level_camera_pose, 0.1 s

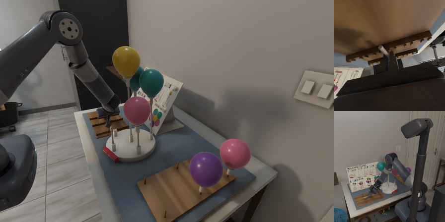R -332 468 819, -39 70 60, -84 -1 -54, 6. Base. Camera 1340, 2 45 90, 100 -5 0
R417617455461570560416499446006 B500500500

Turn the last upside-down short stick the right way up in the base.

R417614455461570559416499446000
